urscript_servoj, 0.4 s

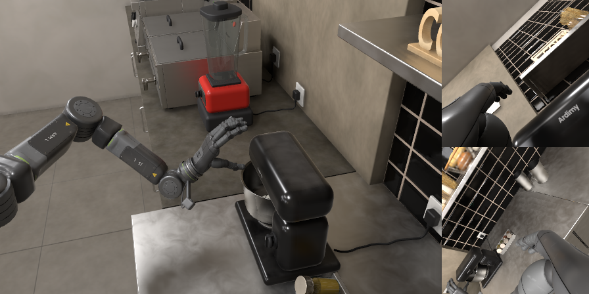R joints 85 36 -23 111 -85 88 -65, 384 -68 1364, -15 96 -24, 91 4 -42, 96, tips 15 -12 123, 21 106 124, 4 106 125, -13 107 122, -28 104 102. L joints 79 106 -114 96 -67 -76 148, 340 728 1121, 71 70 -1, -9 8 -99, 96, tips 15 23 118, 21 -115 118, 4 -116 120, -13 -117 116, -28 -114 95. Torso joints 310. Camera 771 -55 1717, -45 70 -55, 85 52 -4
servoj([1.4829, 0.6340, -0.4060, 1.9357, -1.4878, 1.5372, -1.1415]) # right
rq_move(0) # right
set_thumb([0.015, -0.012, 0.123]) # right
set_index([0.021, 0.106, 0.124]) # right
set_middle([0.004, 0.106, 0.125]) # right
set_ring([-0.013, 0.107, 0.122]) # right
set_little([-0.028, 0.104, 0.102]) # right
servoj([1.3855, 1.8575, -1.9820, 1.6783, -1.1720, -1.3325, 2.5764]) # left
rq_move(0) # left
set_thumb([0.015, 0.023, 0.118]) # left
set_index([0.021, -0.115, 0.118]) # left
set_middle([0.004, -0.116, 0.120]) # left
set_ring([-0.013, -0.117, 0.116]) # left
set_little([-0.028, -0.114, 0.095]) # left
set_torso([0.310])

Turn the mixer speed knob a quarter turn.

servoj([1.3754, 1.9971, -2.0008, 1.8951, -1.2457, -1.3585, 2.4537]) # left
set_thumb([0.015, 0.019, 0.119]) # left
set_index([0.021, -0.112, 0.121]) # left
set_middle([0.004, -0.112, 0.122]) # left
set_ring([-0.013, -0.113, 0.118]) # left
set_little([-0.028, -0.110, 0.098]) # left
